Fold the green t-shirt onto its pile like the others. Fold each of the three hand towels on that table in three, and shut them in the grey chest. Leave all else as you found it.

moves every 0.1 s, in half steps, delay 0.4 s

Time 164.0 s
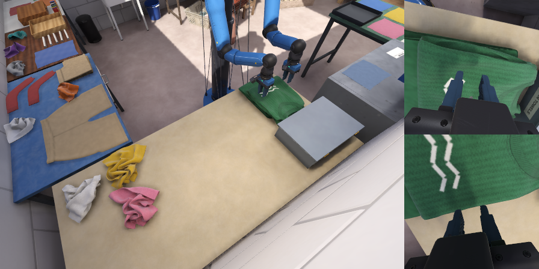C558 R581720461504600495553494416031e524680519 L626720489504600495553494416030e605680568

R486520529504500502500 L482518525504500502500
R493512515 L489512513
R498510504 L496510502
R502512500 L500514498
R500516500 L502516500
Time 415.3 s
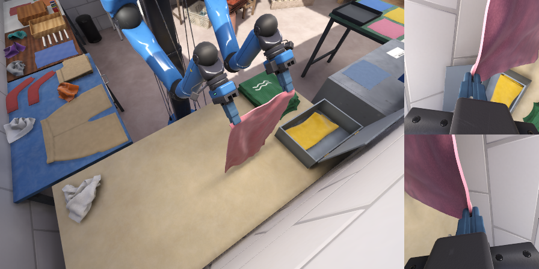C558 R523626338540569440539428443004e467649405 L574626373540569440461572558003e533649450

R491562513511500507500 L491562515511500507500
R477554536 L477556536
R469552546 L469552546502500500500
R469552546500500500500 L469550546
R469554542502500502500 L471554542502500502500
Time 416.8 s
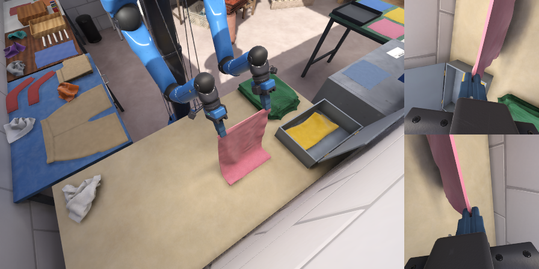C558 R511668355529585456547448429004e450671423 L563668389528585456453553571003e523671473

R469552546 L471550546506500504500
R469550546504500504500 L469550546506500504500
R469550544506500504500 L469552544506500504500
R469552544506500504500 L469552546506500504500
R471552544506500504500 L469552546504500504500
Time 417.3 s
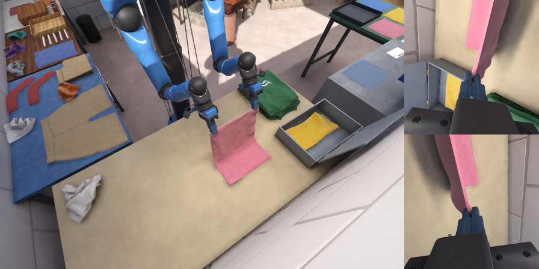C558 R503682367527588460549452427004e439679436 L555682401527588460451548573003e516678487

R471550546506500504500 L469550544504500504500
R469550546506500504500 L469550546506500506500
R469550544504500504500 L469550546
R469552544504500504500 L471552544504500504500
R469550546504500504500 L471550544504500502500
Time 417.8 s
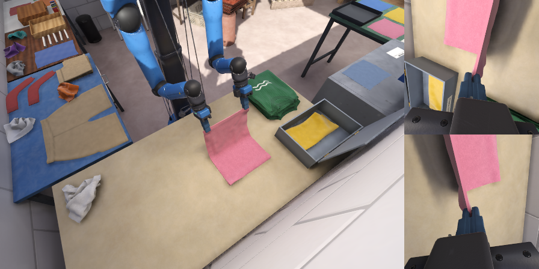C558 R496695378524590464550456425004e429682445 L547695412524590464450544575003e511682500

R469550546504500502500 L469550546504500502500
R469550544504500502500 L469550546504500504500
R469550544504500504500 L469550546504500504500
R469550546 L469550546504500504500
R469550546504500502500 L469550546504500502500
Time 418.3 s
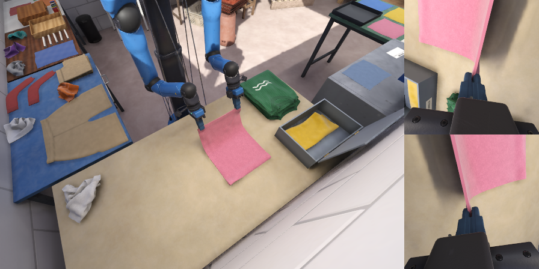C558 R487709391521592468551462423004e416684456 L539709425521592468449539577003e506684516

R469550544 L469550544
R469550544 L469548544
R469548546 L469548546500500502500
R469548546 L469550546
R469548544498500500500 L471548544498500500500
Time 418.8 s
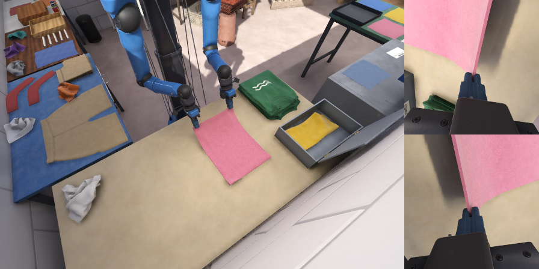C558 R479723403519594471552465422004e403682465 L531723438519594471448535578003e502682532

R471546542498500498500 L473546544498500498500
R477538536498500496500 L477536536498500498500
R484526525496500496500 L482526525496500498500
R491512513 L491514513
L498504504
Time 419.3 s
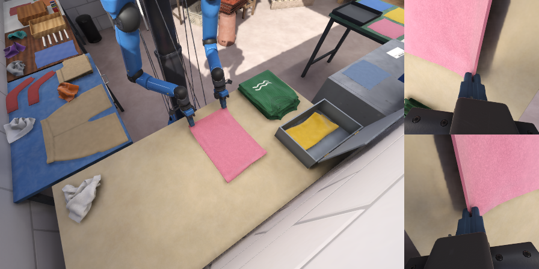C558 R471737416519594471552465422004e389678470 L522737450519594471448535578003e502678547

R500500500
hold
hold
hold
L498500498
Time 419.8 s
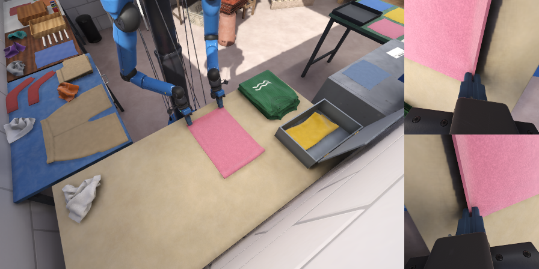C558 R467743421521592468551462423004e382676470 L519743456520593468448538577003e505676553

R500498498
hold
hold
hold
R498500502506500504511 L498500500506500504511
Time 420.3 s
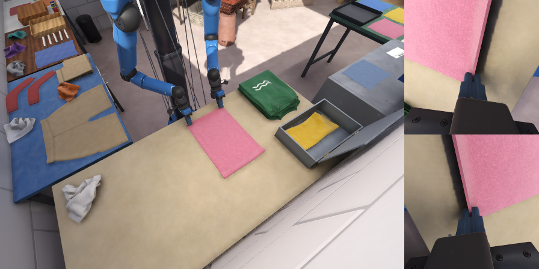C558 R467743421521593468551462423004e382676470 L518743456520593468448538577003e505676553

R498500502511500507521 L498500502511500507521
R496500504513500509500 L498498504513500507500
R494498506513500509500 L494498506513500507500
R495498508511500507500 L494498506511500507500
R497496508511500507500 L495496508511500507503
R493486511511500507500 L493486513513500507500
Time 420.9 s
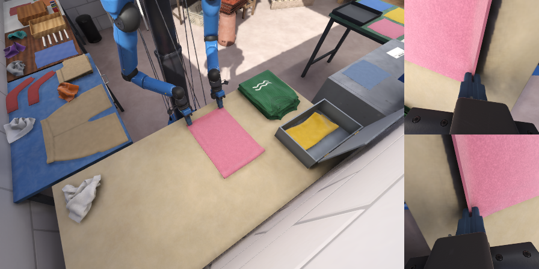C558 R466743422518595473552468421006e385677471 L518743456517595473447532579003e504677550

R491476513513500509506 L491474513513500509504
R493468511513500509500 L493468509513500509500
R498464504511500507500 L496466502511500507500
R510470493508500505500 L501472490508500505500
R523478482506500504504 L506478473506500504505
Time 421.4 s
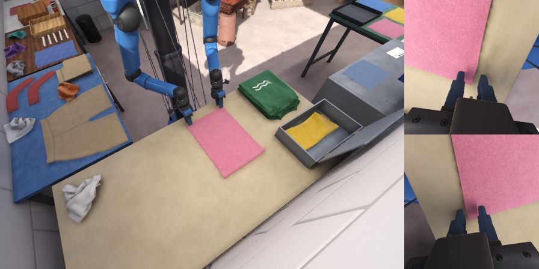C558 R465741424511598484554480418030e388678471 L516741459511598484446519582029e503678547

R536480469506500504500 L512478453506500504500
R545478460506500506503 L518478441506500504503
R547482454506500506500 L521482438506500504500
R542488451506500504500 L526488440506500506500
R538496449504500504500 L532496441506500504500
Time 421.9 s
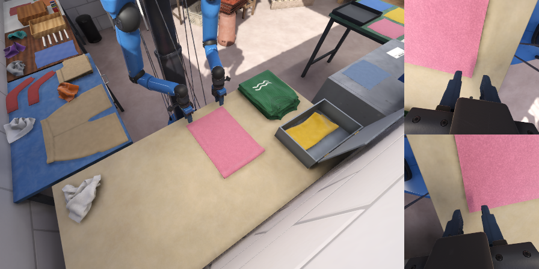C558 R467733423505600492555490417035e398681467 L516733455505600492445510583034e503681537

R538502447504500502500 L534502445504500502500
R536508445502500502500 L536510447502500502500
R536514447502500502503 L536514447502500502503
R531516456502500502500 L529516456
R522514468 L520514468502500500500
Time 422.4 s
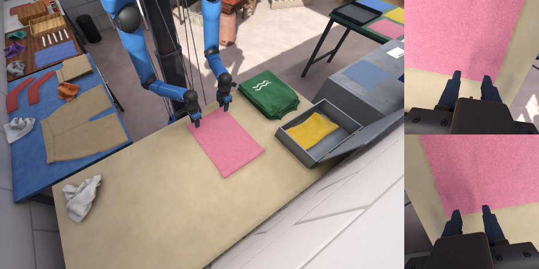C558 R479730409501600498555497417038e416684456 L524730439501600498445503583037e506684515

R509508485 L511508483
R502500496
hold
hold
hold
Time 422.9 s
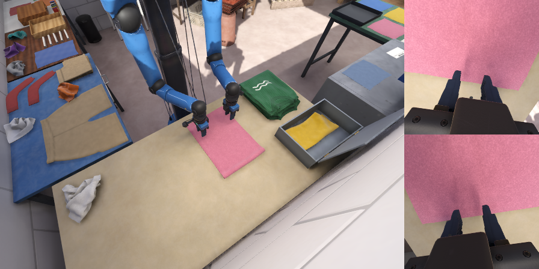C558 R487734398500600500555500417041e426683448 L531734427500600500445500583041e509683503

hold
hold
hold
R500504500 L500504500
R500512498 L500510498
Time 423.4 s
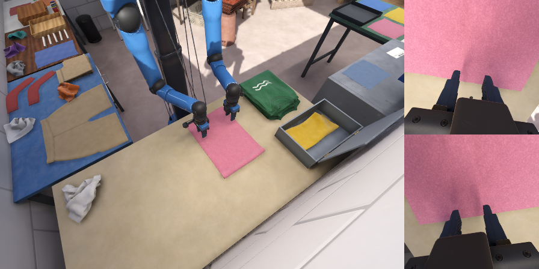C558 R487734397500600500555500417041e425683448 L531734427500600500445500583040e509683504

R500518496 L502516496
R502522496 L502520494
R502524496 L502522496
R500524496 L502522498
R500522498 L502522498498502500500
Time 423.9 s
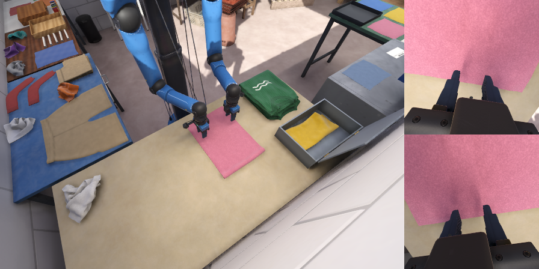C558 R487735397500600500555500417041e426683448 L532736427500600500445500583040e509683503

R500522500 L500524498
R500524500 L500524500
R500524500 L500522500
R500518500 L500518500
R502512500 L500514500
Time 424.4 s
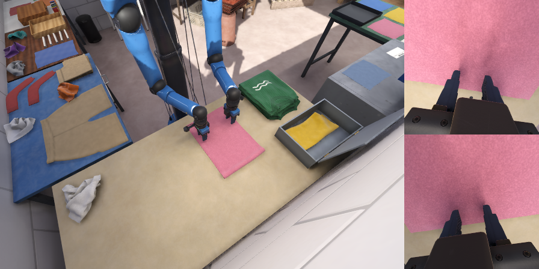C558 R487742396500600500555500417041e426683448 L532742426500600499445500584040e510683503

R500506500
R500504500502500500500 L500504500500500500497
R500504500502500500490 L500504500500500502490
R500504500500500500490 L500504500502500502490
R500504500500500500490 L500504500
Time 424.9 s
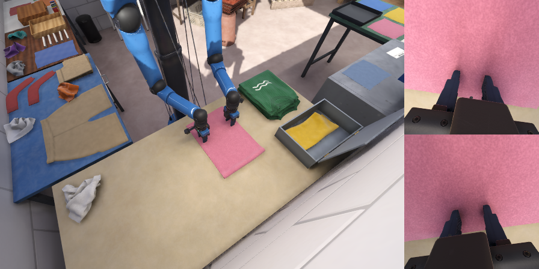C558 R487747396500600500555500417041e426683448 L532747426500600499445501584040e510683502

L500504500500500500503
R498504500500500502503
hold
hold
R500504500502500500490 L498504502500500500490
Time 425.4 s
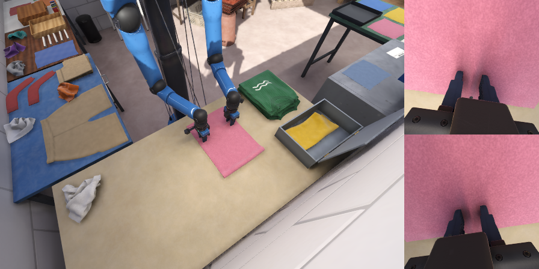C558 R487747396500600500555500417031e426683447 L532747425499600500445500584031e510683502

R500504500502500500490 L498504502500500500490
R500504500500500500490 L500504502502500500490
hold
L500504500500500500503
R498504502502500500503
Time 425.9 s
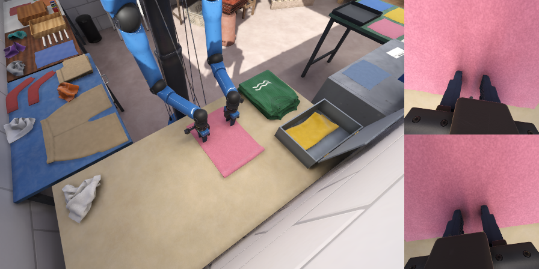C558 R487747396500600500555500417034e426683447 L532747425500600499445501584034e510683502

hold
hold
R500504500500500502490 L500504502500500500490
R500504500500500502490 L500504502500500500490
R498504500500500500490 L500504502502500500490
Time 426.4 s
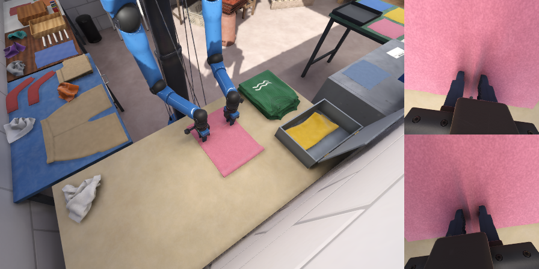C558 R487747396500600500555500417027e426683447 L532747425500600499445501584027e510683502

hold
L500504500500500502490
R500504500500500500503 L498504500500500502503
hold
L500504502
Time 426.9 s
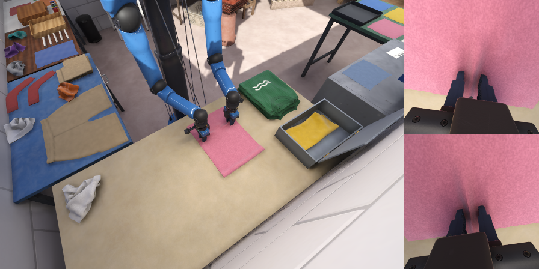C558 R487747396500600500555500417018e426683447 L532747425500600500445500584017e510683502

R500504500502500502494
R500504502502500502490 L500504502500500500490
R500504502500500500490 L500504502500500500490
L500504502502500500490
R498504500500500500503
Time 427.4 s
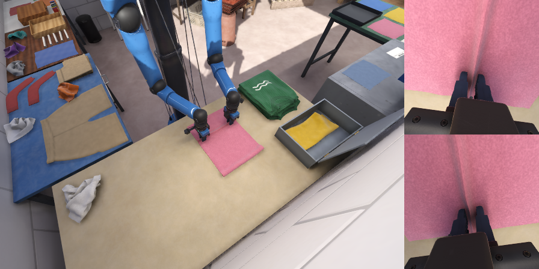C558 R487747396500600500555500417020e427683447 L532747425499600499445500584020e510683502

L498504502500500500503
hold
hold
R498504500502500500493 L500504500502500500494
R498504500502500500493
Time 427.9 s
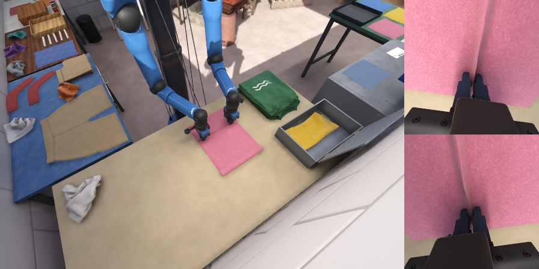C558 R487747396500600500555500417011e426683447 L532747425500600500445500584010e510683502

R500504500500500502493
hold
hold
hold
hold
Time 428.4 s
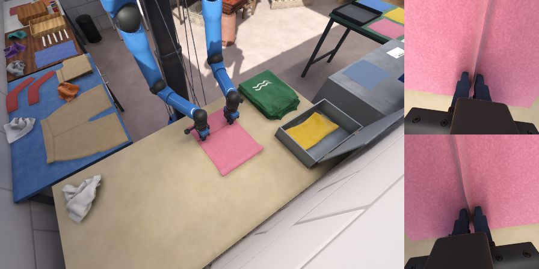C558 R487747396501600500555500417014e426683447 L532747425500600500445500584013e510683502

R498504500500500500490 L500504502500500502490
hold
L500504502500500500500
hold
hold
hold
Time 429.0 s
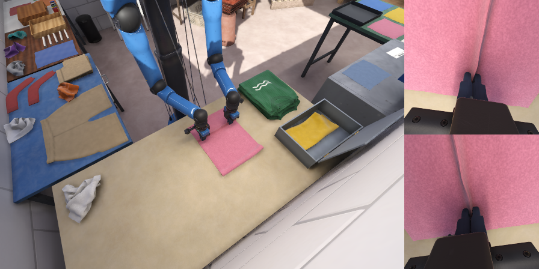C558 R487747396500600500555500417006e426683447 L532747425499600500445500584004e510683502

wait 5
R500488500 L500488502
R500470498 L500468500
R504448494 L504448494
R507432489498500498500 L507434489498500498500
R511428483496500496500 L511428485496500496500
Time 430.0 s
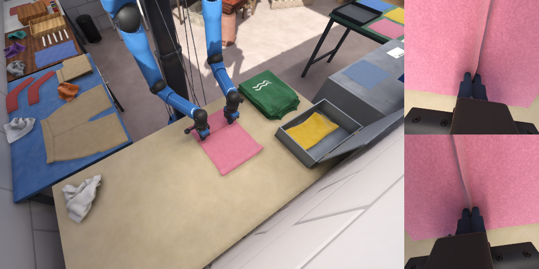C558 R487747396500600500555500417005e426683447 L532746425500600499445500584004e510683502

R516430477494500496500 L514430479494500496500
R520432470494500496500 L520432470494500494500
R522434466494500494500 L524434466494500494500
R523436462492502495500 L525436464492500495500
R525438462490502495500 L525438462489500493500
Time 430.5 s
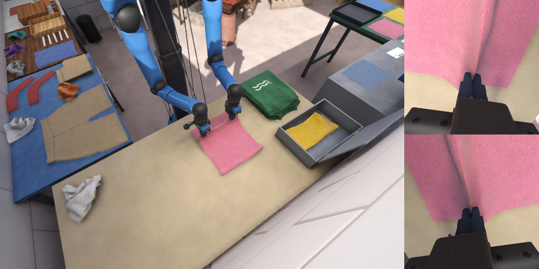C558 R489730393502600497555497417005e427683446 L534730423501600497445503584004e510682501

R525440464487500491500 L527438462487500491500
R527442464485502489500 L529440462485502491500
R531440462483502489500 L533442459483502489500
R533442461483502491500 L535444457483502489500
R535444461483502489500 L537444457483502489500
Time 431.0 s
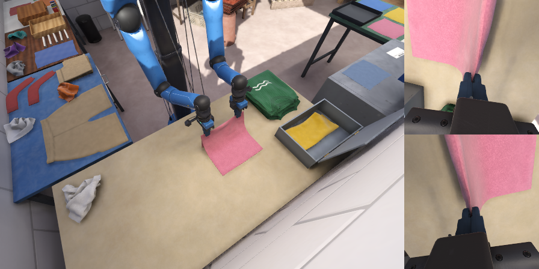C558 R496713383507599489554487417005e434681440 L541713413507599489446513583004e513680493

R535444461483502489500 L537442457483502489500
R533444463485504491500 L537444457485502491500
R533444465485504491500 L537444459487504491500
R534444467487504493500 L537444463487504493500
R536444469490504495500 L539444463490504495500
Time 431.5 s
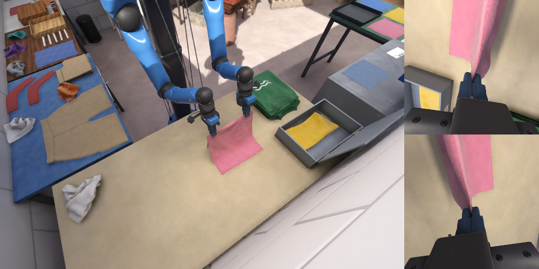C558 R504697373516595475551470419005e441678435 L550697402516595474449530581004e517677485

R538444471492504495500 L541444465492504495500
R538446473492504495500 L541444465492504495500
R538446475492504495500 L544444467492504495500
R538444477492504495500 L544444471492504495500
R539442479492504495500 L542444473492506495500
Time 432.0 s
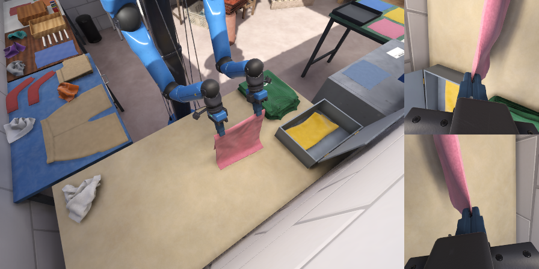C558 R514681363521591463545458421005e450673428 L561681391521591463455542579004e522672475

R539444481492504497500 L542442473492504497500
R539442483492504497500 L542442475492504497500
R539442485494504496500 L545442479492504497500
R541442487494504496500 L545440481492504497500
R541440489492504495500 L545440483492504495500
